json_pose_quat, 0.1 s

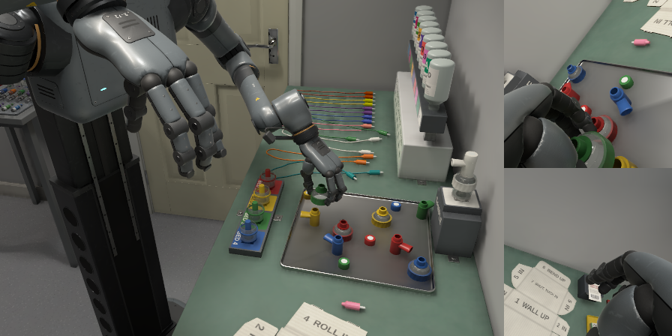R 516 -253 507, 0 0 -100, 100 0 0, 96, tips 17 -13 122, 29 106 124, 6 107 125, -18 107 121. L 429 254 94, -1 0 -100, -100 8 1, 40, tips 16 -19 123, 26 -75 124, 6 -76 124, -13 -41 58. Base. Camera 851 -529 729, -53 66 -53, 79 61 -4
{"right": {"position": [0.516, -0.253, 0.507], "rotation": [0.000, -0.708, -0.707, 0.000], "gripper": 0.096, "thumb": [0.017, -0.013, 0.122], "index": [0.029, 0.106, 0.124], "middle": [0.006, 0.107, 0.125], "ring": [-0.018, 0.107, 0.121]}, "left": {"position": [0.429, 0.254, 0.094], "rotation": [0.002, 0.677, -0.736, -0.003], "gripper": 0.040, "thumb": [0.016, -0.019, 0.123], "index": [0.026, -0.075, 0.124], "middle": [0.006, -0.076, 0.124], "ring": [-0.013, -0.041, 0.058]}, "base": [0.000, 0.000, 0.000]}

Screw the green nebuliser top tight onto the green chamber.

{"left": {"position": [0.409, 0.205, 0.102], "rotation": [0.002, 0.776, -0.631, -0.002], "gripper": 0.025, "thumb": [0.019, -0.042, 0.117], "index": [0.025, -0.062, 0.122], "middle": [0.006, -0.063, 0.121]}}
